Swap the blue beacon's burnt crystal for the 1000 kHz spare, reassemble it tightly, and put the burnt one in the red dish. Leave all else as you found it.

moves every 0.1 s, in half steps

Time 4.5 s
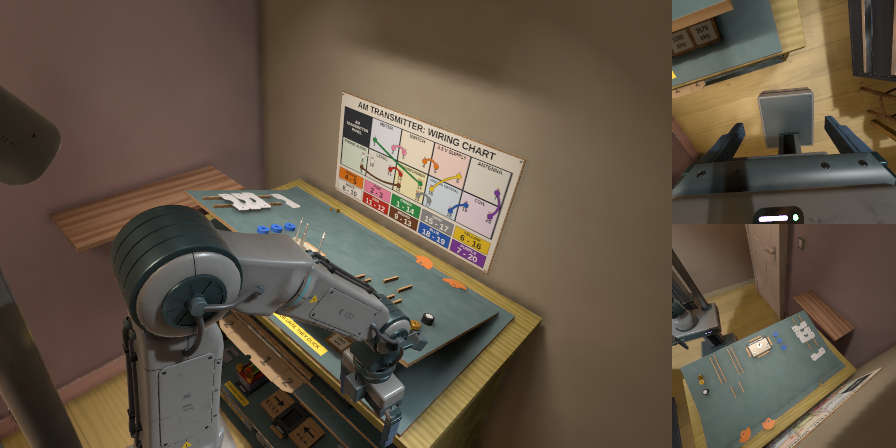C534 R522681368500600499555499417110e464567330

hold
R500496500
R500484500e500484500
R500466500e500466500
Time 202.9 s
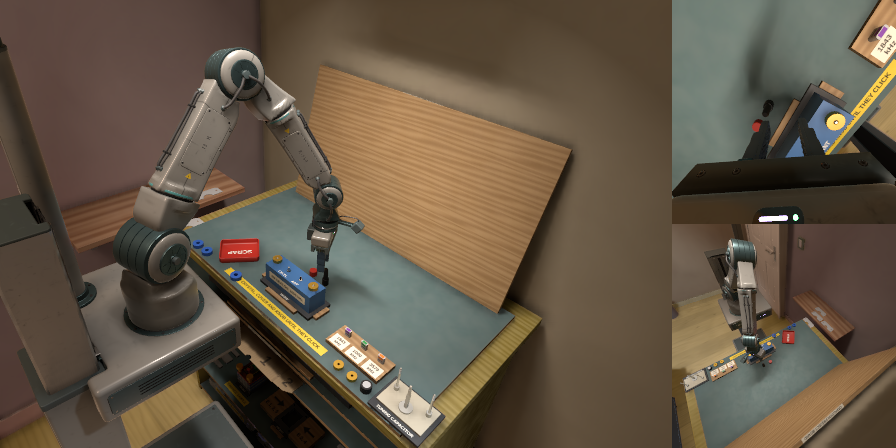C534 R502695487500600500467500406037e452565477

R488500458500618502500
R488500458500616502500e476504522
R486502460499616502500e475508526
R487502462498616500500
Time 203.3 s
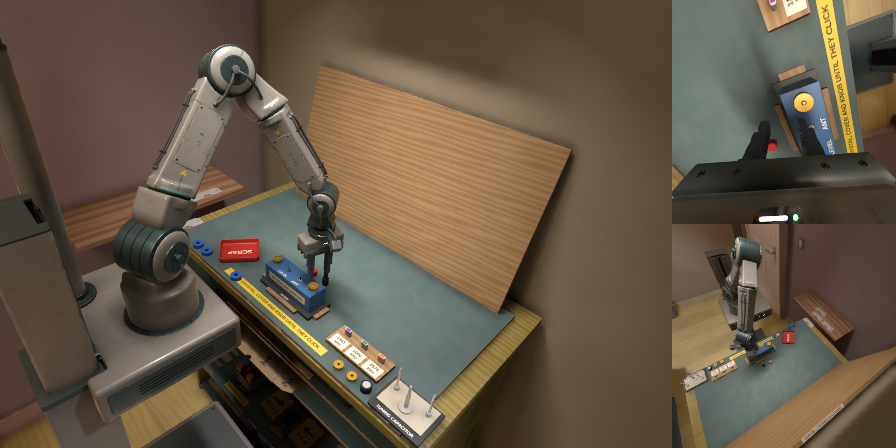C534 R499695479499600500408500461037e447565481

R489502462498618500500
R489500463500618502500
R491500471500616502500
R493500477500614502500
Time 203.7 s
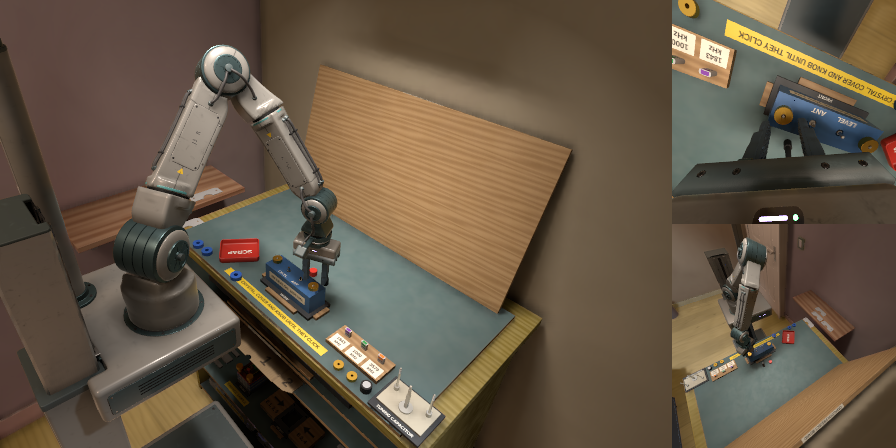C534 R497695472500600500409500542037e444567485

R494500485498600500500e482522535
R496502491498580500500e485520530
R499500496500546500500e490514519
hold
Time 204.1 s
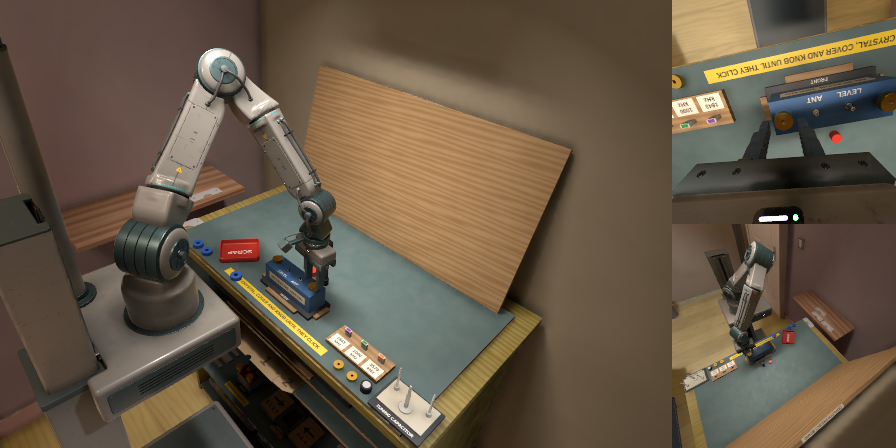C534 R496695470500600500439500579037e441570490

hold
hold
R500512500
R498522500
R498526500
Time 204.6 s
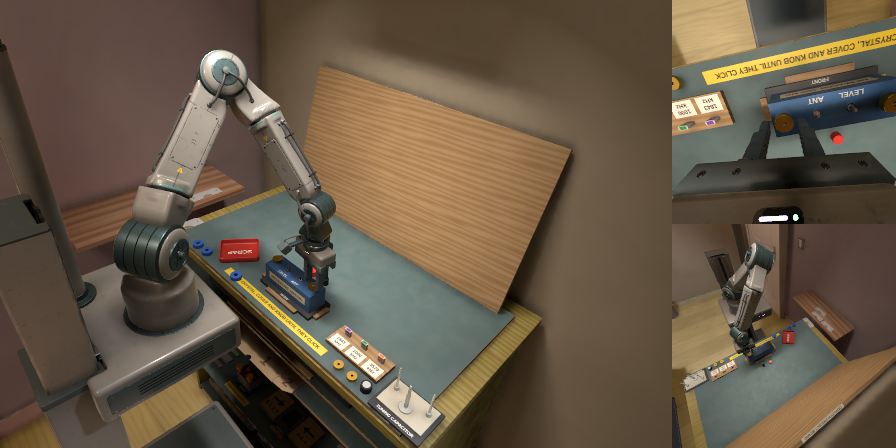C534 R496697470500600500439500579037e442572491

R500522500
R500514500
hold
hold
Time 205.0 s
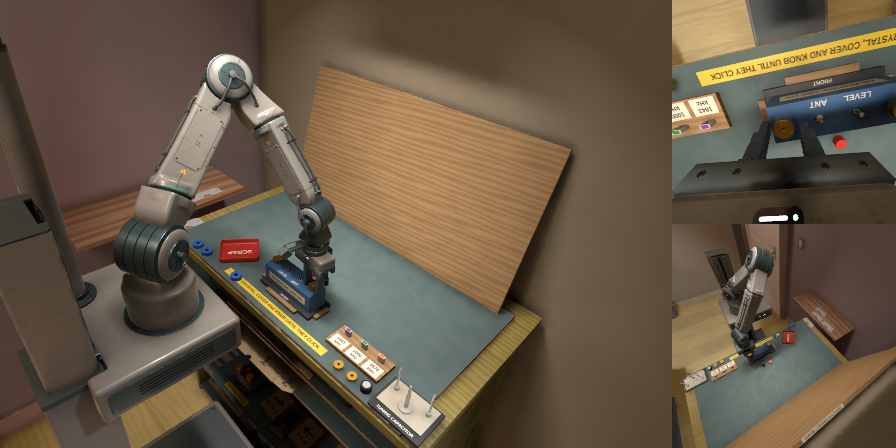C534 R496700470500600500439500579037e444573492

R500498500500500500463
hold
R500500500
hold
hold
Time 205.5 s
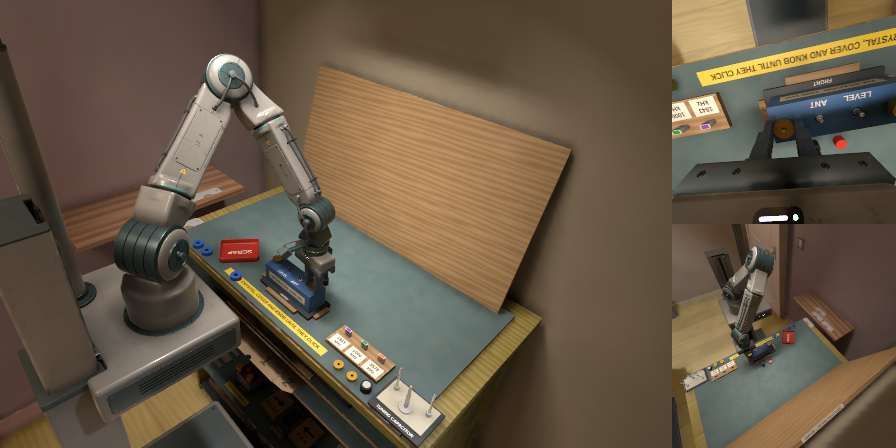C534 R496700470500600500439500579026e444573492

hold
R500500500500454500500
R500500500500406500500
R500500500500382500500
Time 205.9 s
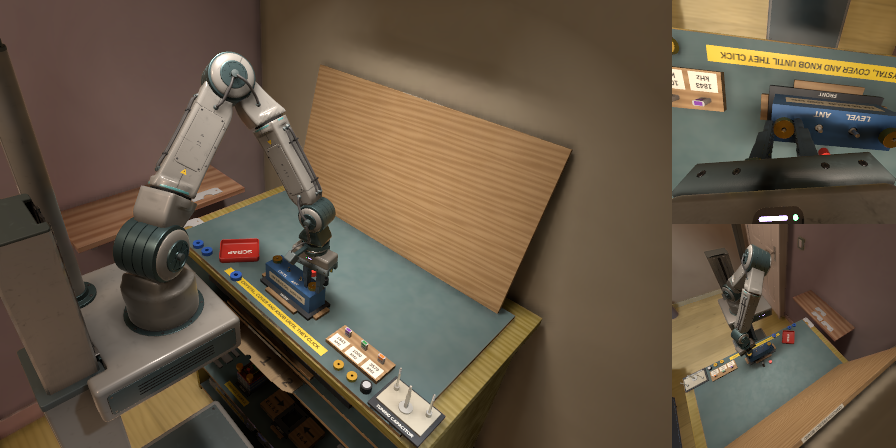C534 R496700470500600500412500547026e446571489

R500500500500380498500
R500500500500380498500
R500500500501380498500
R500500500501380498500
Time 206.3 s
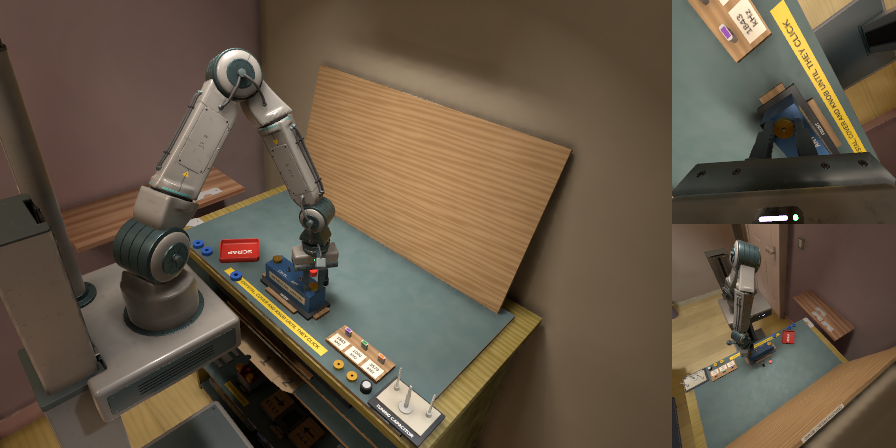C534 R496700470499600500406499465026e450567481

R500500500501380498500
R500500500501380498500
R500500502501380498500
R500498502501380498500
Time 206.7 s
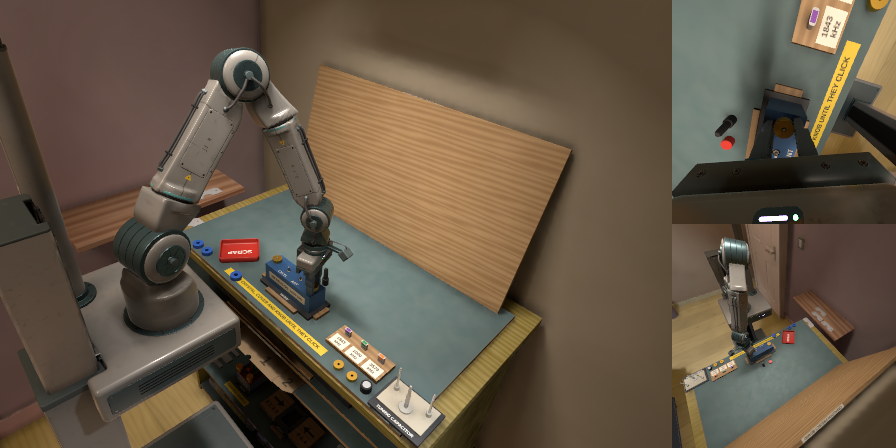C534 R496700471499600499465499406026e455563472

R500498502501380498500
R500498502501380498500
R500498502502382500500
R500498502502382500500
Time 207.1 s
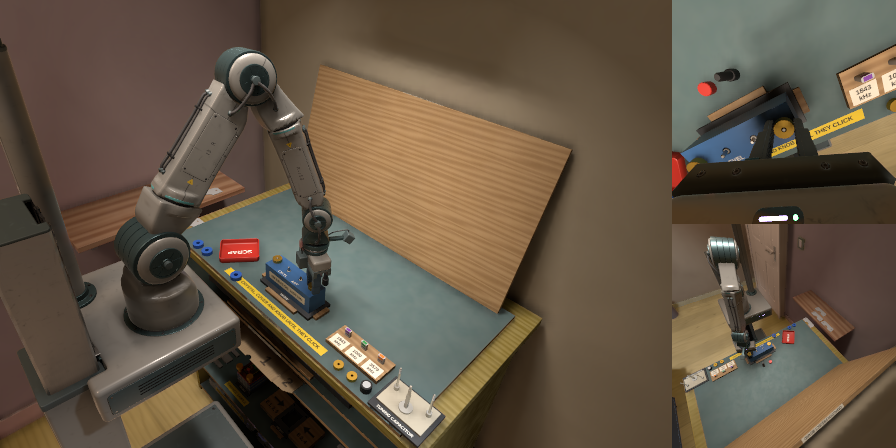C534 R496700471500600499547500412026e459561464

R500498502502380500500
R500500502500380500500
R500500502500380500500
R500500502500382500500
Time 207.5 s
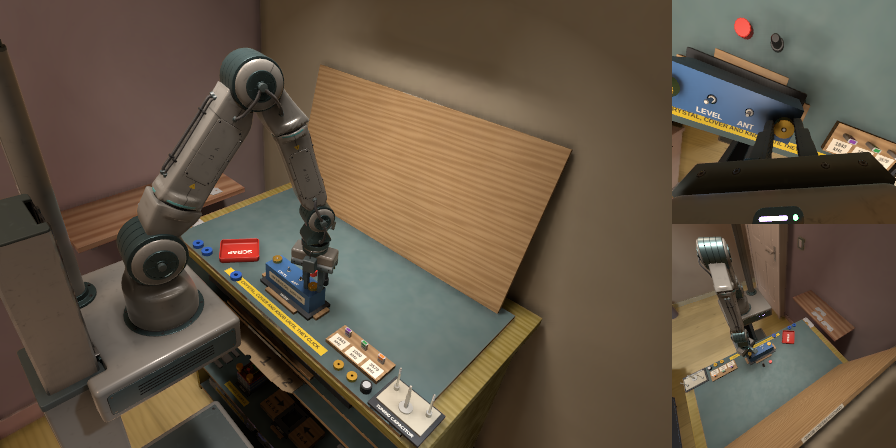C534 R496700471500600499598500478026e463561457

R500500502500382500500
R500500500500380500500
R500500500500380500500e514500472
R500500500500380500500
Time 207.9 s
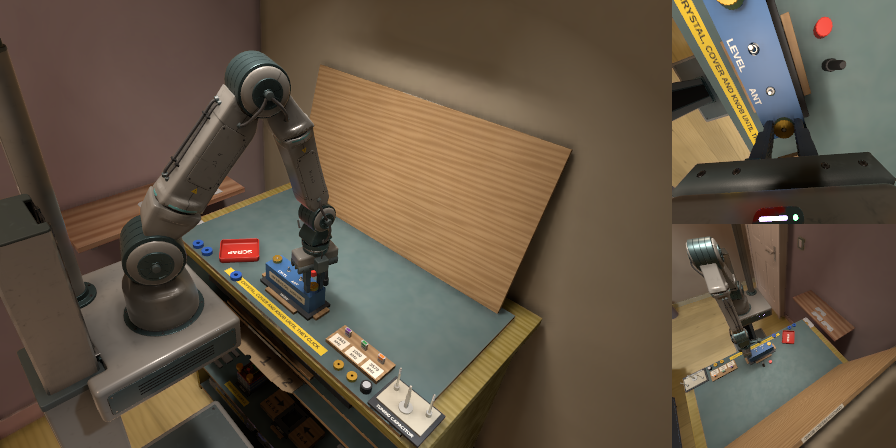C534 R496700471500600500581501559026e467561451

R500500500500380500500
R500500500500380500500
R500500500500382500500
R500500500500382500500
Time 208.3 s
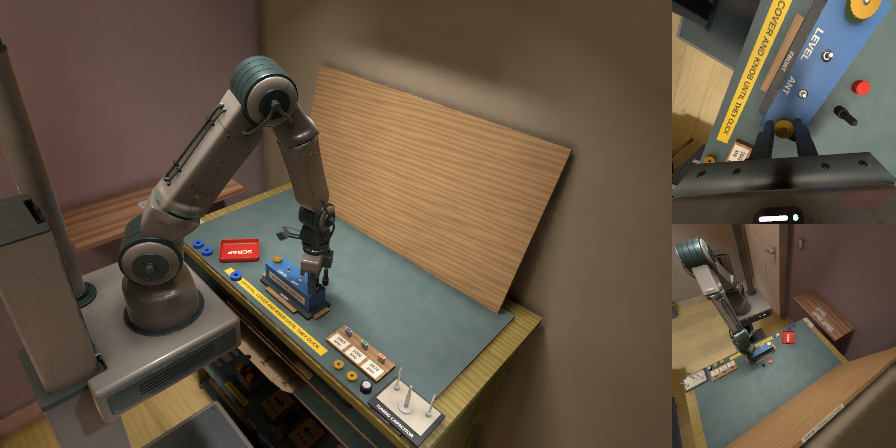C534 R496700471500600500509500600026e470561444

R500500500500380500500
R500500500500380500500
R500500500500388500500
R500500500500428500500
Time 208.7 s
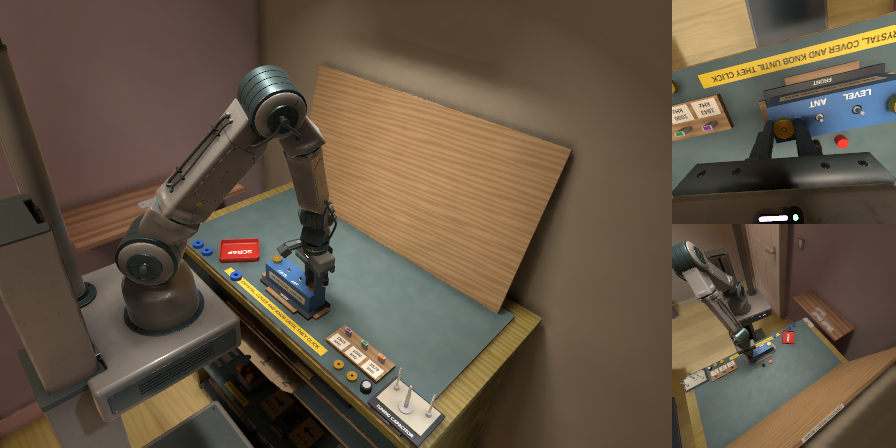C534 R496700471500600500434500575026e475563436

hold
R500500500500496500500
hold
R500500500500500500510
hold
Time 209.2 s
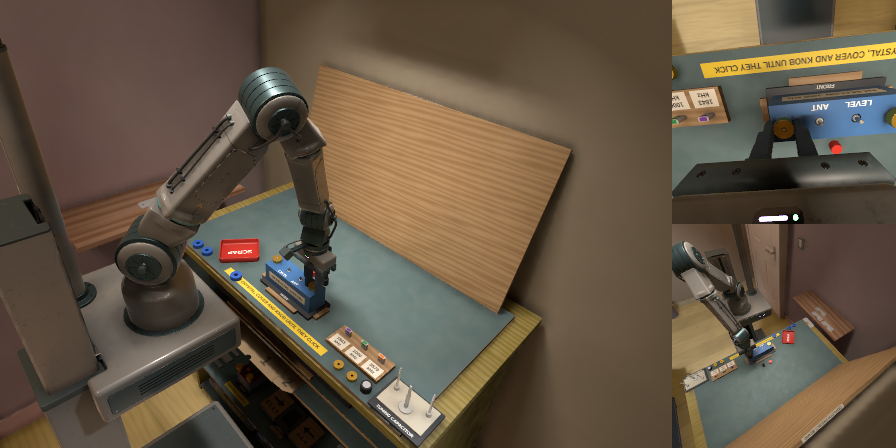C534 R496700471500600500431500572037e475564435

hold
hold
R500500500500508500500
R500500500500548500500e489492523
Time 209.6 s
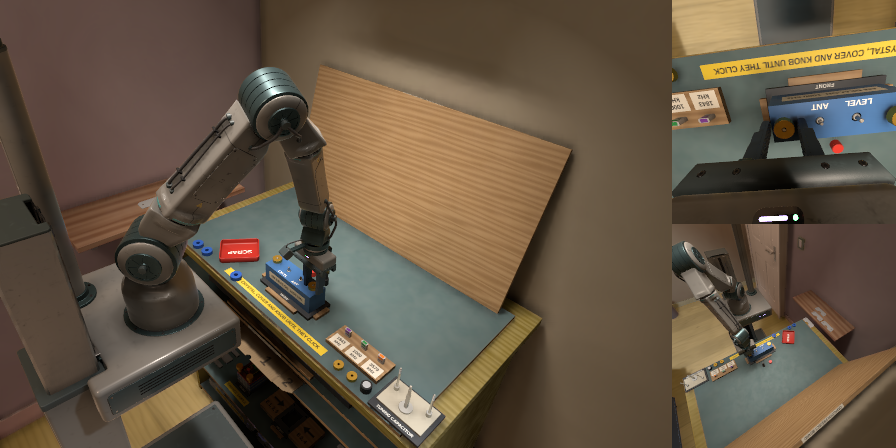C534 R496700471500600500434500575036e475564435

R500500500500592500500
R500500502500614500500
R500500500500618500500
R500498500500620500500
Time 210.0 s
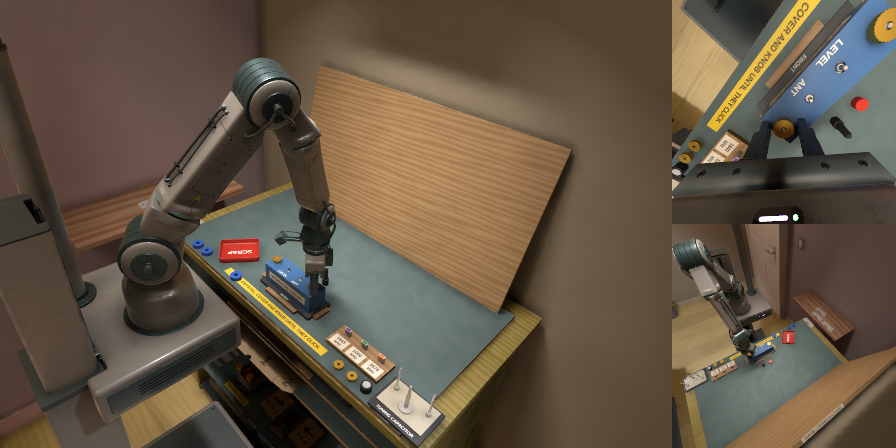C534 R496700471500600500508500600036e472562442

R498500500500620500500
R500500500500620500500
R500500498500620500500
R500498500500620500500
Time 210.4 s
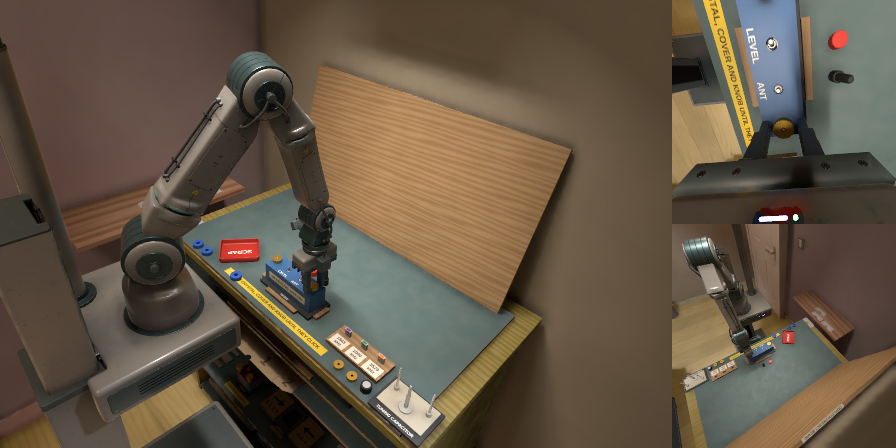C534 R496700471500600500581500559036e468561449

R500500500500618500500
R500500500500618500500e480500538
R500500500500620502500
R500500500500620502500
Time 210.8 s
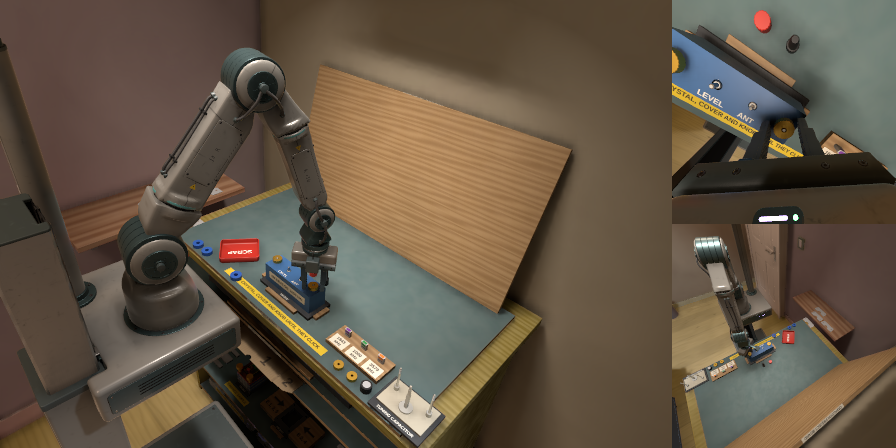C534 R496700471500600500597500478036e464560456

R500500500500618500500
R500500500500618500500
R498500500500618500500
R500500500500620502500
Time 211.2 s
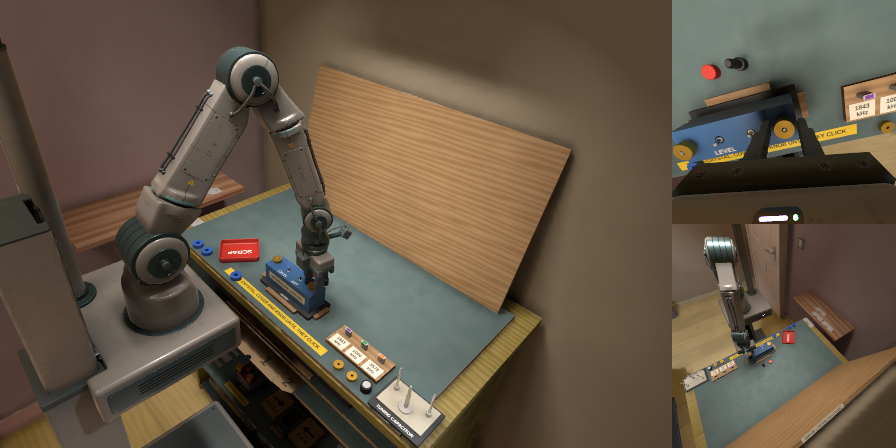C534 R496700471500600500548500412036e460561462

R500500500500620502500e479508540
R500500500500618502500
R500500500500618500500
R500500500500620500500
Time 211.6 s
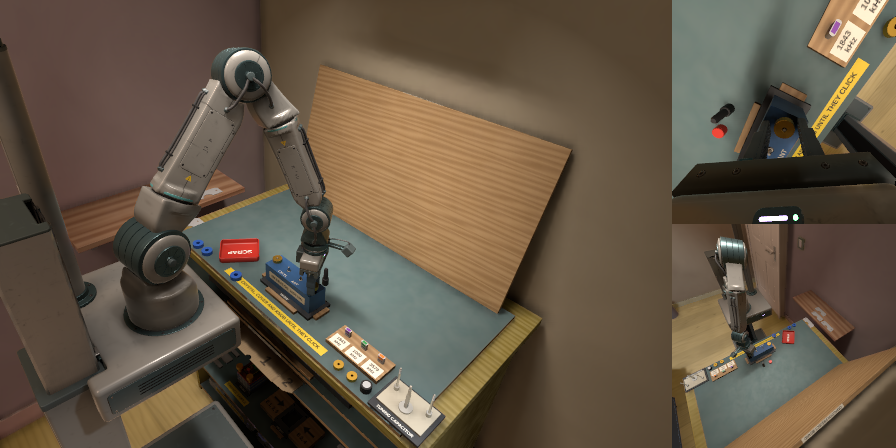C534 R496700471500600500465500406036e456562470

R500500500500620500500
R500502500500618502500
R500502500500618502500
R500500500500620502500
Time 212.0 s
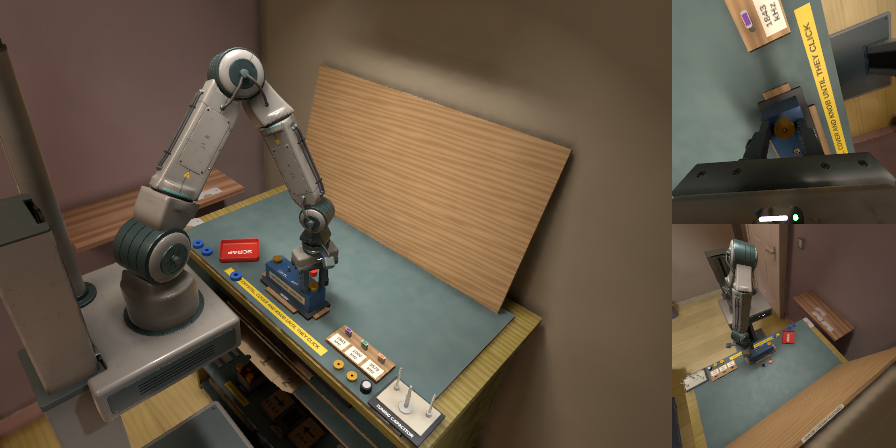C534 R496700471500600500407500464036e452565478

R500500500500620502500e472522548
R500500500500620500500
R500500500500618500500
R500500500500618502500
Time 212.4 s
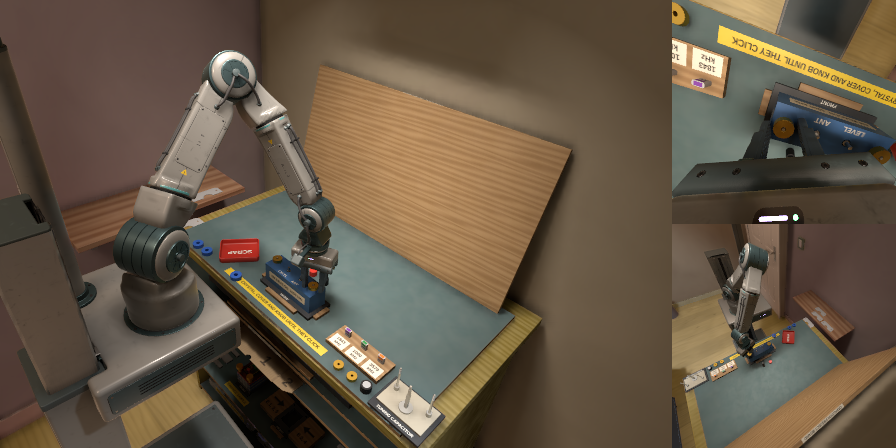C534 R496700471500600500411500546036e447570487

R500500500500612502500
R500502500498572500500
R500500500500530500500
hold
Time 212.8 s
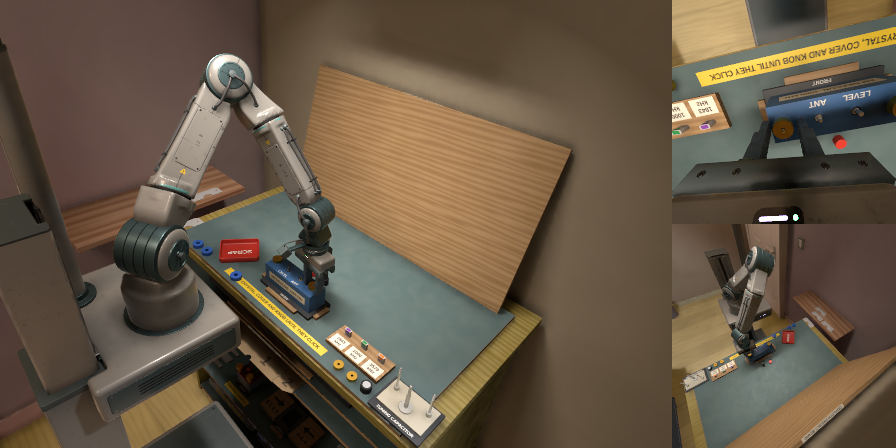C534 R496700471500600500439500580036e444573492

hold
hold
R498498499498498500464
R500498498
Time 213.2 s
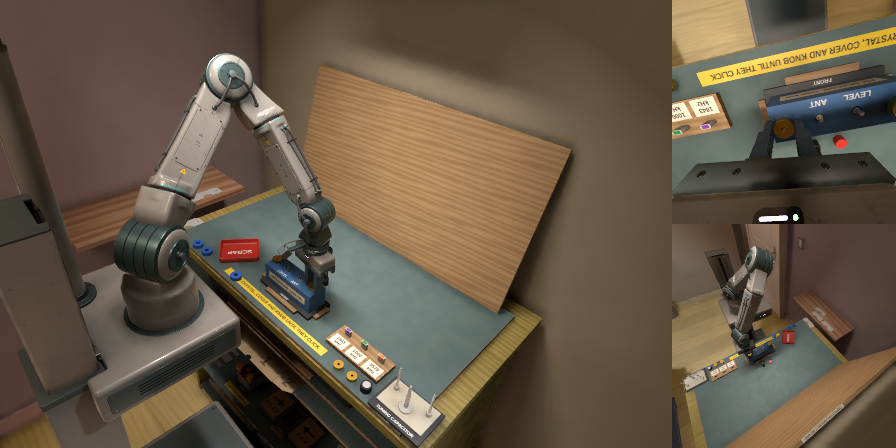C534 R496700470500600500439500579026e444573492

hold
R500498500500500500500
R500498500500492500500
R500498500500454500500
R500498500500410500500
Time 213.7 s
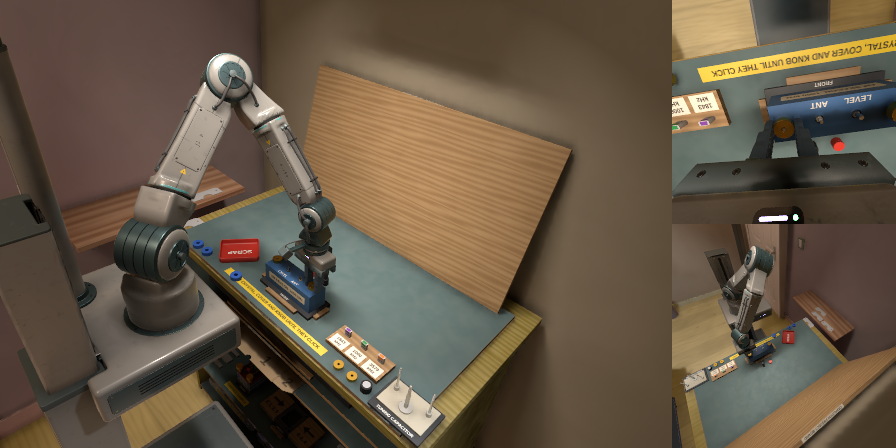C534 R496700470500600500430500571026e445572491

R500498500500386498500e518476465
R500498500501380498500
R500498500501380498500
R500498500501380498500
